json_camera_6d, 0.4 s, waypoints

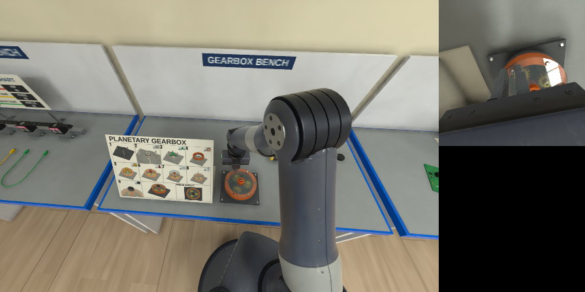R 67 105 766, 0 60 80, 100 0 0, 15. Base. Camera 751, 0 -61 -80
{"arm": {"position": [0.067, 0.105, 0.766], "rotation": [-0.005, -0.799, 0.601, 1.000, -0.004, 0.004], "gripper": 0.015}, "base": [0.000, 0.000, 0.000]}

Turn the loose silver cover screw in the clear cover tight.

{"arm": {"position": [0.067, 0.105, 0.766], "rotation": [-0.009, -0.799, 0.601, 1.000, -0.008, 0.006], "gripper": 0.000}, "base": [0.000, 0.001, 0.000]}
